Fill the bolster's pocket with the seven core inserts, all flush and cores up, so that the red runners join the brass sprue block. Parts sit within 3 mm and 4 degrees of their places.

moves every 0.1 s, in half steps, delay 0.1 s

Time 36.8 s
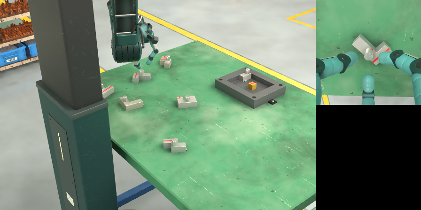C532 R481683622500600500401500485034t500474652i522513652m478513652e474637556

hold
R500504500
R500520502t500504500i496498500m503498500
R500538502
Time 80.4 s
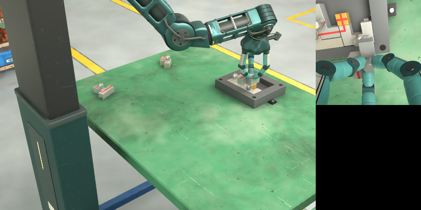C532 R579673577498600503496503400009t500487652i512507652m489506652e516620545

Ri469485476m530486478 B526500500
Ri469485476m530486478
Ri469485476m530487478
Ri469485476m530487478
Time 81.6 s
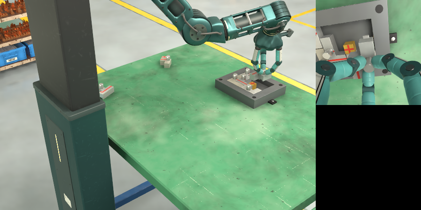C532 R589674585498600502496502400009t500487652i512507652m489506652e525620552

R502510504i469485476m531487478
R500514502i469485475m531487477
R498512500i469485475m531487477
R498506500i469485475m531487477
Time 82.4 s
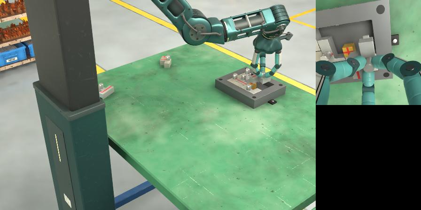C532 R589677585498600502496502400009t500487652i512507652m489506652e525620552

R498498498i468485475m531488477
R498502498i469485476m531488478
R500508498502500498500i469486476m531488478
R500510500i469486476m531488478
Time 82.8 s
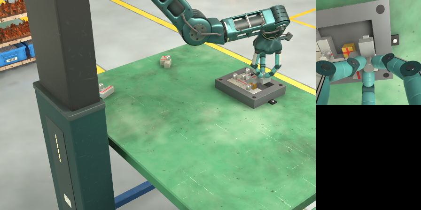C532 R589678585498600502496502400009t500487652i512507652m489506652e525620552

R500510500i468486475m531488477
R500508500i468485475m531488477
R500508500i468486476m531488478
R498508498i469486476m531488478
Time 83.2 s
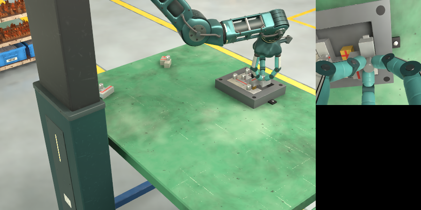C532 R589680585499600503496503400009t500487652i512507652m489506652e525621552

R498508500i469486476m531488478
R500508500i468486476m531488478
R500508500i468486475m531488477
R500508500i468486476m531488478
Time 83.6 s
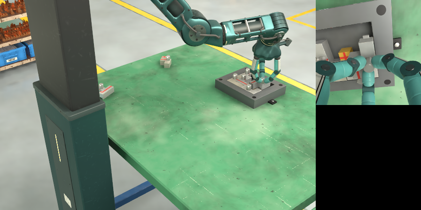C532 R589683585499600503496503400009t500487652i512507652m489506652e525621552

R500510500i468486476m531488478
R500508500i468486476m531488478
R498508500i468486476m531488478
R500508500i468486476m531488478
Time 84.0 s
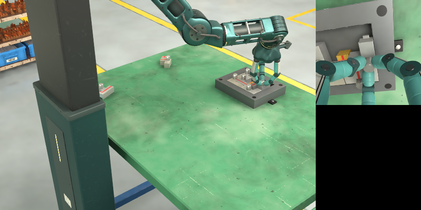C532 R589685585499600503496503400009t500487652i512507652m489506652e525620552

R500510500i468486476m531488478
R500508500i468486476m531488478
R498508500i468486476m531488478
R498506498i468486476m531488478
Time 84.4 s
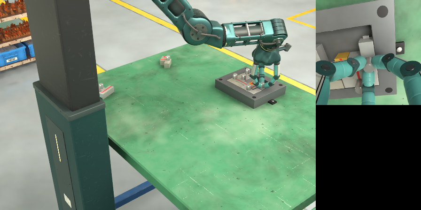C532 R589688585499600503496503400009t500487652i512507652m489506652e526620552

Rt500525484i469486477m531488478
Ri469486477m531488478
Ri469486477m531488478
Rt500524485i470486478m529487479
R500504500t500512494i484493491m516494492
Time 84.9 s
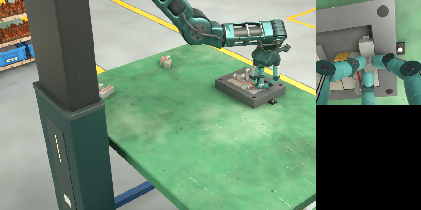C532 R589688585499600503496503400009t500487652i512507652m489506652e526620552

R500500500t500499500i499500500m501500500
Ri501500500m499500500
Rt500499500i501501500m499501500
Rt500499499i501501499m499501499
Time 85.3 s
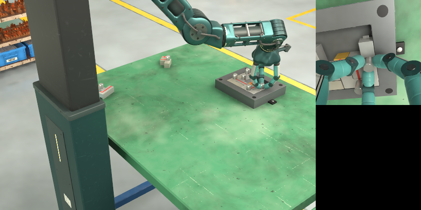C532 R589688585499600503496503400014t500485652i514508652m487507652e526620552

Rt500497499i502501499m498501499
Rt500490500i508505500m491505500
Rt500490500i509505500m490505500
Rt500493501i506504501m493504501
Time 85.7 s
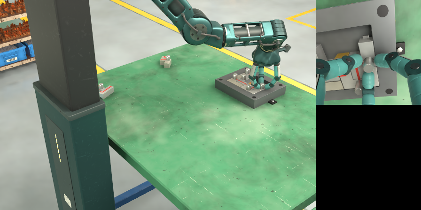C532 R589688585499600503496503400025t500479652i518510652m483510652e526620552

R500498500
R498478502500496500500
R492452506500492500500
R473448527498468496500
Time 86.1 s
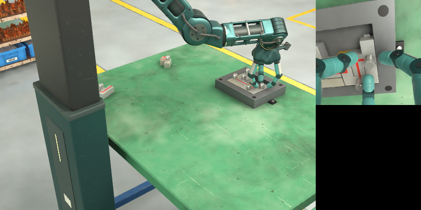C532 R589685585499600503498503400035t500474653i523513653m478513653e525620552

R449462551494438492500
R435478563492422486500
R433488563490420480500
R433494561491420474500
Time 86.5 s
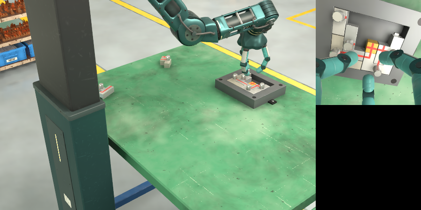C532 R578677596507600500543497410035t500474653i522513653m478513653e521623557

R433496557491420470500
R435498551493422466500
R439500549493422464500
R441500549493422464500
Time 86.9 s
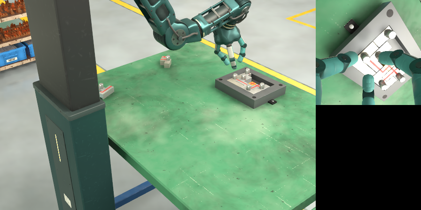C532 R565677608531595505583476450035t500474653i522513653m478513653e508628562

R443500547493422464500
R445502543493420464500
R449502541493420464500
R451502539489420466500
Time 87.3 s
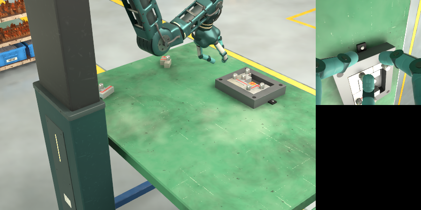C532 R553676618547585524587450505035t500474653i522513653m478513653e495633561

R451502539485418470500
R453502539481418472500
R455502537479418474500
R455502537475418477500
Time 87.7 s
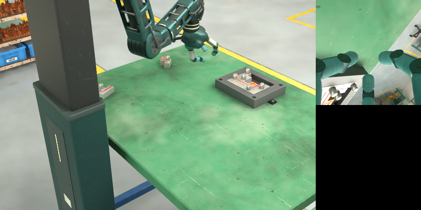C532 R542677627544578544554437556035t500474653i522513653m478513653e488635560

R455502537474418479500
R455502539470418481500
R455502539468420483500
R453502539464420487500
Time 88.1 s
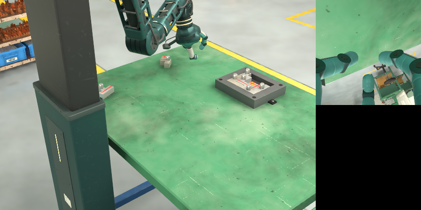C532 R532677635527582550499449586035t500474653i522513653m478513653e486634564

R451502541460422489500
R447504545454426493500
R443506547450430499500
R439508549450438503500
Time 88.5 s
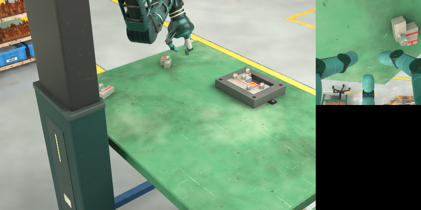C532 R520678644509595531446478581035t500474653i522513653m478513653e486630576

R439512549452448505500
R449514539464462505500
R466518523480478502500
R482514508492490500500
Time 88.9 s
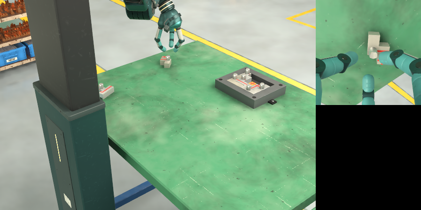C532 R508681653500600502421499561035t500474653i522513653m478513653e484618596

R494506502
hold
R502500500
hold
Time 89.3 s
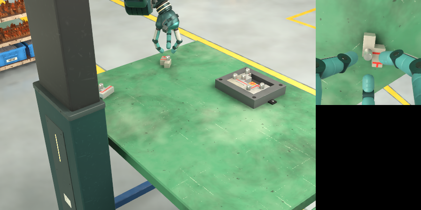C532 R507683653500600500419500559035t500474653i522513653m478513653e483615599

hold
R500522502t500505500i496498500m504498500
R502542502t500506500i495497500m505497500
R502540500t500506500
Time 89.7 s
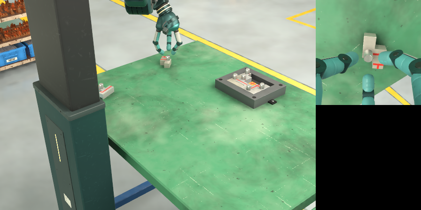C532 R507686653500600500419500559031t500477653i521512653m479512653e483615600

R500530500t500506500i495497500m505497500
R500516502500500500500t500506500i495497500m505497500
Rt500506500i495497500m505497500
Rt500506500i495497500m505497500
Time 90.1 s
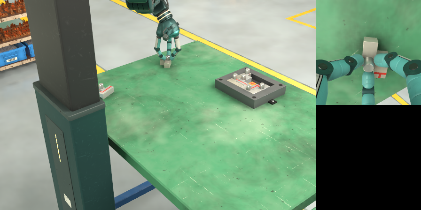C532 R507691654500600500420500559017t500484653i515509653m485509653e483612602

Rt500501500i495497500m505497500
Rt500502499i498499499m502499499
Rt500512494i486492492m513492492
Rt500522488i475486482m524486482
Rt500528482i468481473m532482474
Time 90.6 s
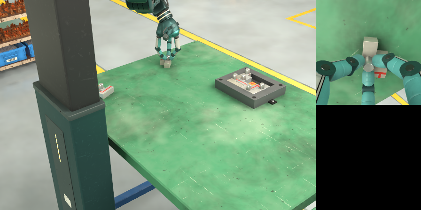C532 R507691654500600500420500559012t500486653i513507653m488507653e483612602

hold
Rm530482475
Ri469482475
R500498500t500526484
hold
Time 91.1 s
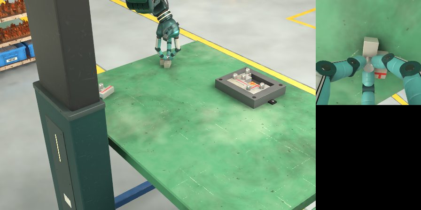C532 R507692654500600500420500559009t500487652i512507652m489506652e483612602

hold
hold
R500496500
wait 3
R500474500
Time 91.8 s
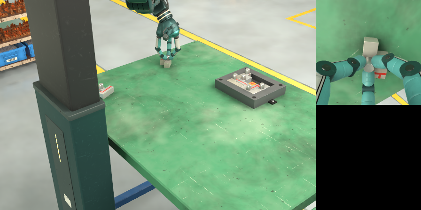C532 R507691654500600500420500559009t500487652i512507652m489506652e483612602

R504452498
R522438486500496500500
R543434469498492502500
R567446453498486502500
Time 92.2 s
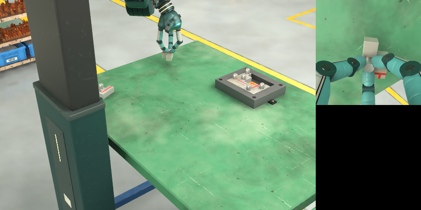C532 R510681652500600500418500558009t500487652i512507652m489506652e484616598

R585466442500480502500
R593480438500476502500
R595484440500472500500
R593486438500470500500
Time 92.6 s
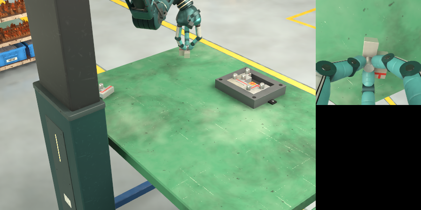C532 R529674640498600500410499544009t500487652i512507652m489506652e490623587

R593488438500470500500
R593490438500470500500
R595490438500470500500
R595490438500470500500
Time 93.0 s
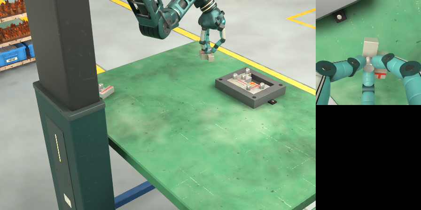C532 R549673626498600499403498523009t500487652i512507652m489506652e497627578

R595492436500472500500
R595494436500472500500
R595494438500470500500
R593496438500472500500
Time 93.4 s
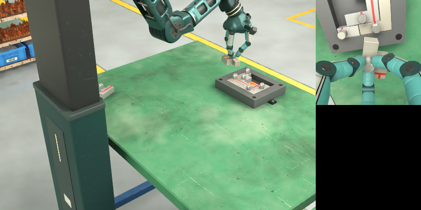C532 R570671613497600499400497501009t500487652i512507652m489506652e505627571

R595500438500472500500
R593510438500474500500
R585522442500480498500
R551534465502488498500
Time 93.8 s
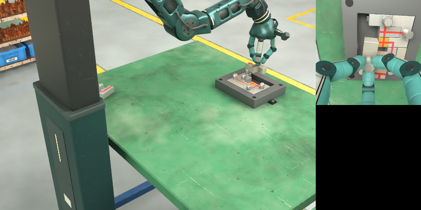C532 R591673599497600498402496481009t500487652i512507652m489506652e516623566

R516540490
R496526502
R494508502i469481474m530483476
hold
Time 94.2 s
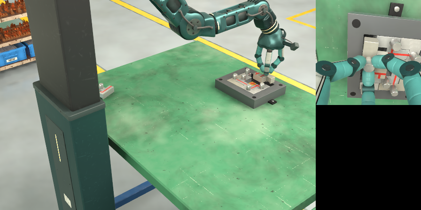C532 R595680596497600499403497478009t500487652i512507652m489506652e520621564

hold
hold
R500502500498498498500
R500506500498496496500i469481474
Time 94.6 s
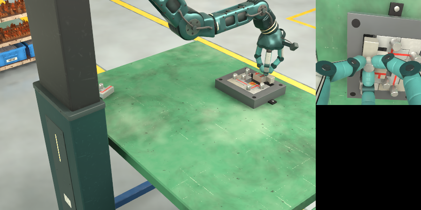C532 R595680596498600498403497478009t500487652i512507652m489506652e520621564

R498508500498496498500i469481474
R498508498500498500500i469481474
R500508500i469481474
R500508498i469481474
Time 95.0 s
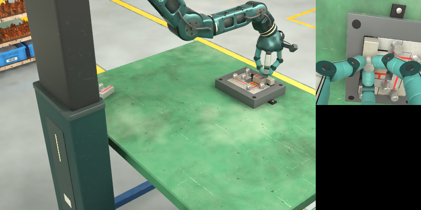C532 R595683596499600498403498476009t500487652i512507652m489506652e519622564

R500508500i469481474
R500508500i469481474
R500508500i469481474
R500508500i469481474
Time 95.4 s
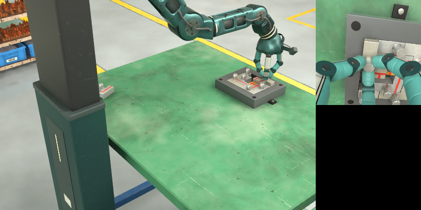C532 R595685596499600498403498476009t500487652i512507652m489506652e519622564

R500508500i469481474
R500508500i469481474
R498508500i469481474
R498508500i469481474
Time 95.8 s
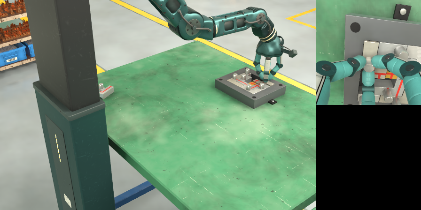C532 R595688596499600498403498476009t500487652i512507652m489506652e520621564

R500504500i469480474
Ri469480474
Ri469480474
Ri469480474
R498504500t500520488i476484482m523486483
R500502500t500507496i491494495m509495495
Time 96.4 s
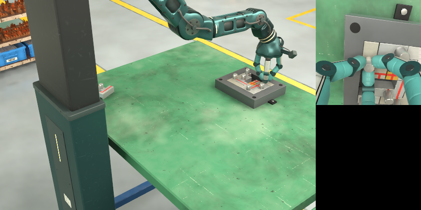C532 R595688596499600498403499476010t500487652i512507652m489506652e520621564

R500500500t500499500i501500500m499500500
R500500500t500499500
R500500500t500499500i501501500m499501500
Rt500498500i501501500m499501500
Rt500494500i504503500m495503500
Rt500488499i509505499m490506499
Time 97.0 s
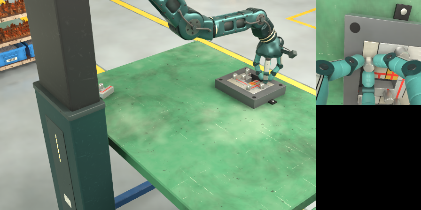C532 R595688596499600498403498476016t500484653i515509653m486508652e520621564

Rt500491500i507504500m492505500
Rt500495500i505503500
R500492500
R496466500
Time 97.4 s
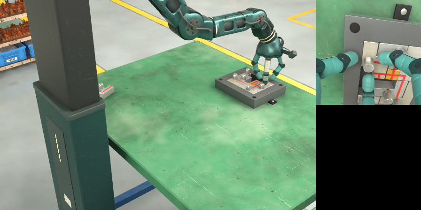C532 R595688596499600498403498476034t500474653i522513653m478513652e520621564

R480446500
R438454501500496500500
R396472500500494500500
R372488501498494502500
